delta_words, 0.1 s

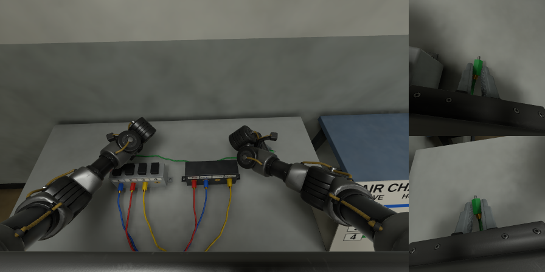R 278 735 435, 69 71 16, 22 0 -98, 16. L -348 736 421, -62 79 -2, -4 0 100, 16. Base. Head 0 55. Camera 787, 0 82 57, 100 0 0

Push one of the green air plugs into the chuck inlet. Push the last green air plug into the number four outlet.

R left 5 up 24 away 19 ccw 2 close 16 L right 6 up 7 away 8 cw 3 tipright 1 close 16 B500500500 E499500
